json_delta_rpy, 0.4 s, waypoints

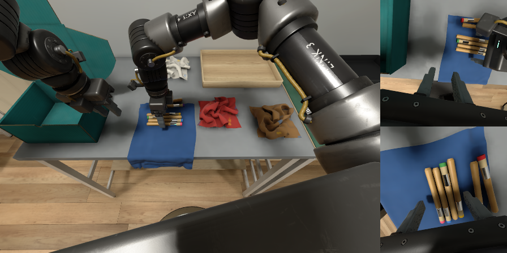R 516 -10 40, 0 0 -100, 97 -23 0, 80. L 471 138 155, 16 -20 -97, -30 -94 14, 34. Base. Head -14 55. Camera 120 -17 514, 56 -14 -82, -24 -97 0

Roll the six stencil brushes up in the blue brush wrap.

{"right": {"position": {"x": 4.9, "y": -0.4, "z": -24.7}, "rotation": {"roll": 0.0, "pitch": 0.1, "yaw": 0.0}}, "left": {"position": {"x": 0.1, "y": -0.1, "z": 0.0}}}
